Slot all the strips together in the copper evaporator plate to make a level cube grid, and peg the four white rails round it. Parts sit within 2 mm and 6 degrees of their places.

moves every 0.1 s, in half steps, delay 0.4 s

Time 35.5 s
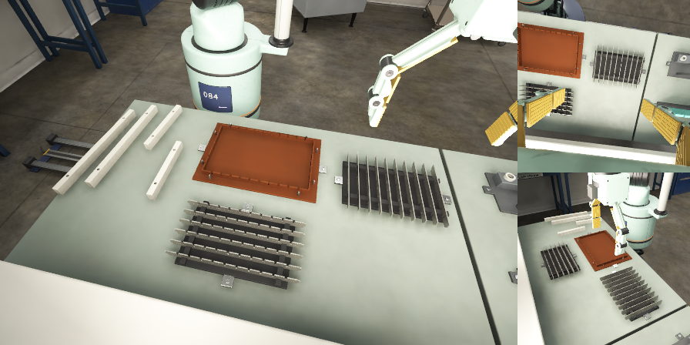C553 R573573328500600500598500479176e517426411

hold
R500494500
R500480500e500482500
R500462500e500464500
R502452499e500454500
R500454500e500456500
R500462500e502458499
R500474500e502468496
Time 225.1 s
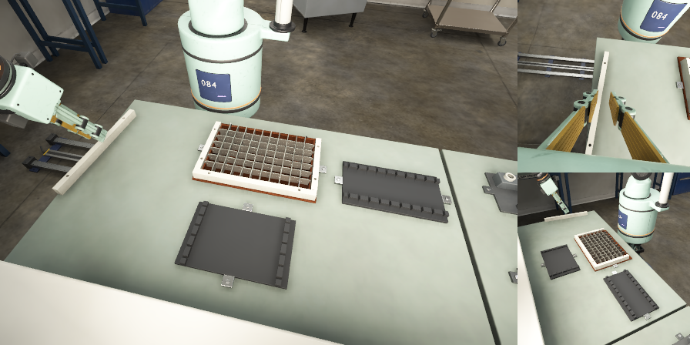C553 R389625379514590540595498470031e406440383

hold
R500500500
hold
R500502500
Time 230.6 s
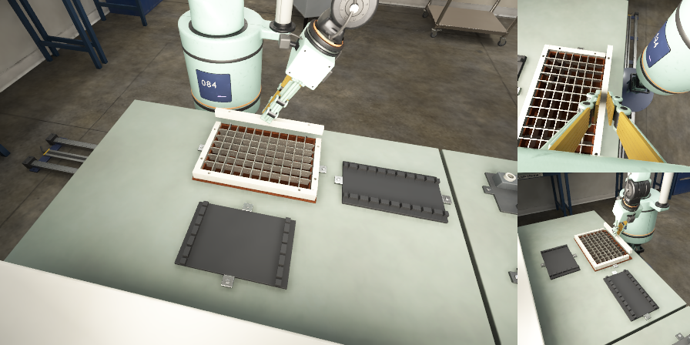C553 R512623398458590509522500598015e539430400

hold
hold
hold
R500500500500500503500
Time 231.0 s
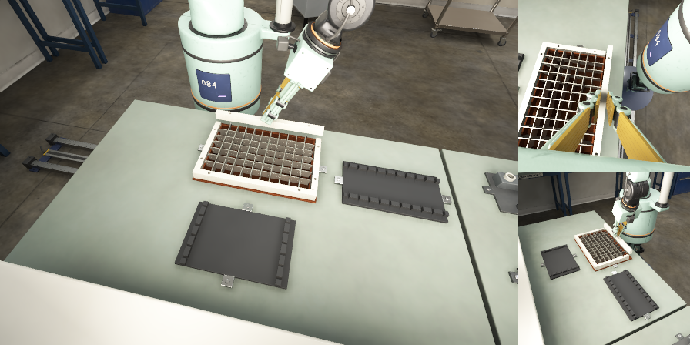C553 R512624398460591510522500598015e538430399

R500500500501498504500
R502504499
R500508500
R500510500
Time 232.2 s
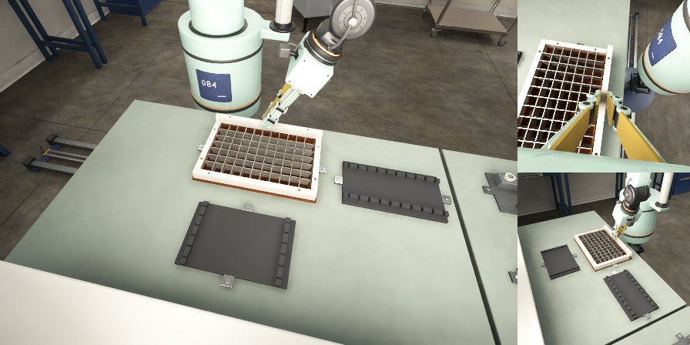C553 R512628398458590510521500598015e542434397

R500510500
R500510500
R498510501
hold
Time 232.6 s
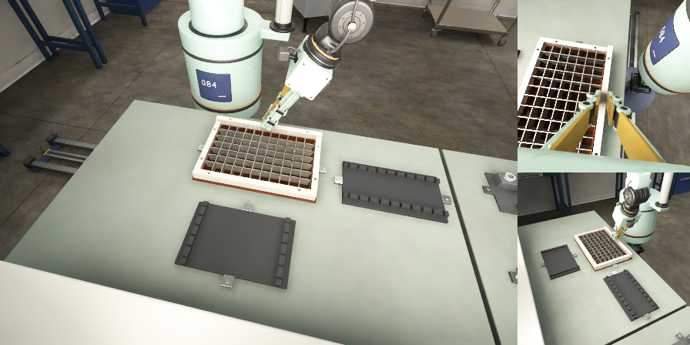C553 R512630398458590509521500598015e543436395

hold
hold
R500500500500500500514
hold
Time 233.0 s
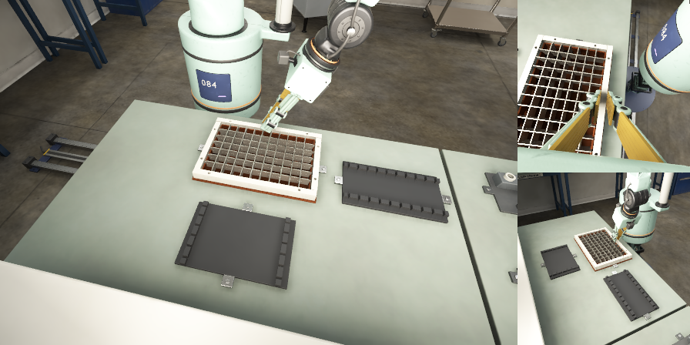C553 R512632398458590509521500598015e545438393

hold
hold
hold
hold
hold
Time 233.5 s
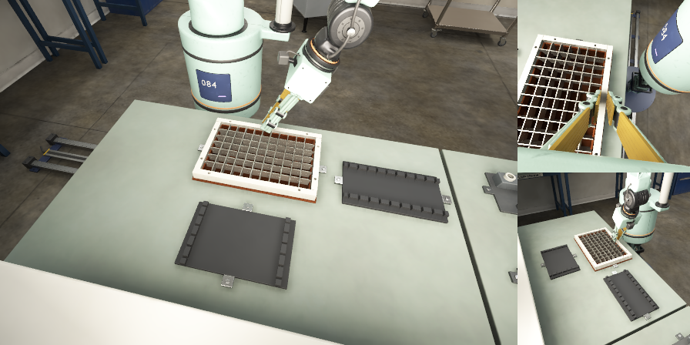C553 R512632398458590509521500598021e545438393

hold
R500480500
R499456498500500500540
R489434486500500500540
R478424469500500500540
R466422451500502500540
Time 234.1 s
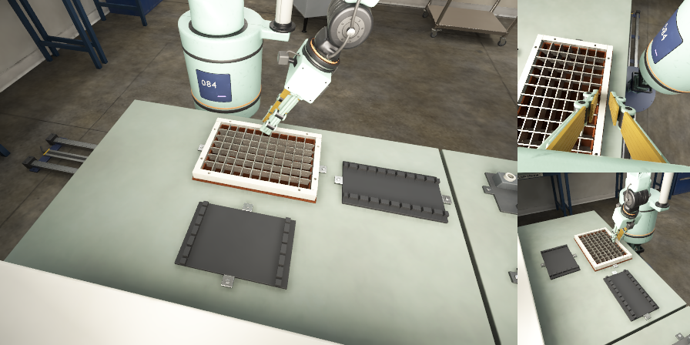C553 R512632398458590509521500598030e545438393

R460424440501502502529
R459434436
R463444445
R475458459498498504500
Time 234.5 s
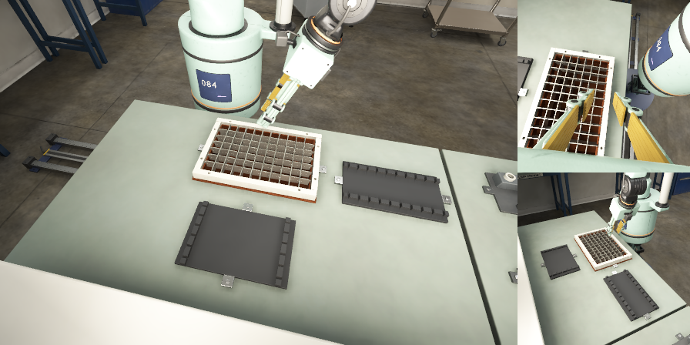C553 R509618394459591509521500598058e534427401

R483474473
R492488486
hold
hold
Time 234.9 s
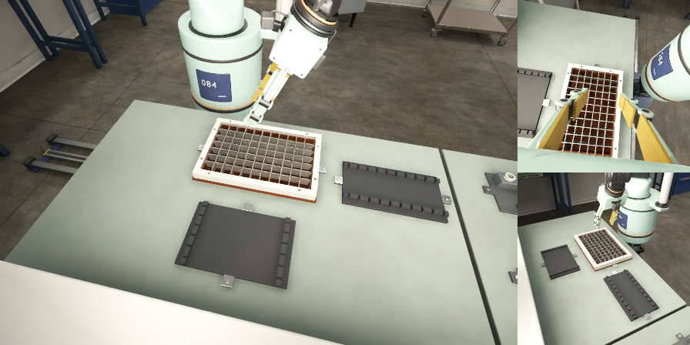C553 R501605382460591511522498598080e517417405

hold
hold
hold
hold
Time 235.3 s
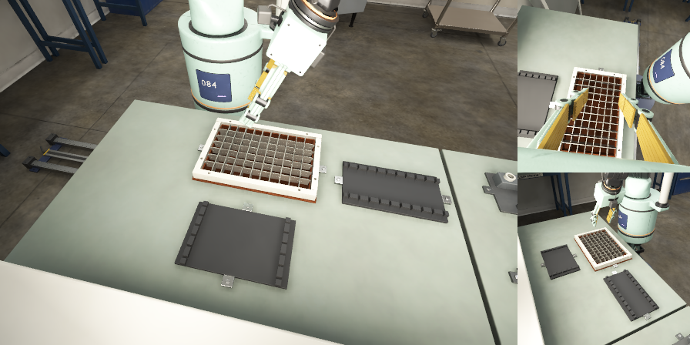C553 R499602380458590510521499598080e514415407

hold
hold
hold
hold
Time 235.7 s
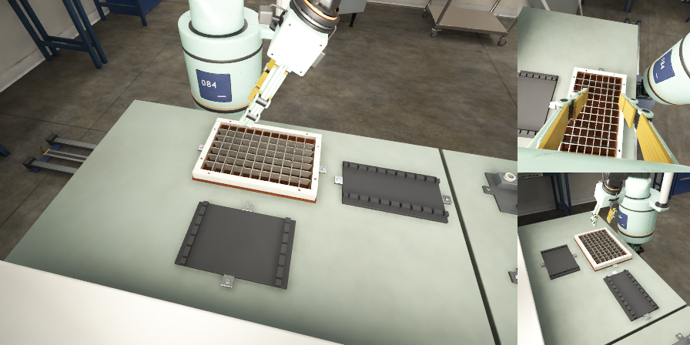C553 R499602380458590510521500598080e514415407

hold
hold
hold
hold
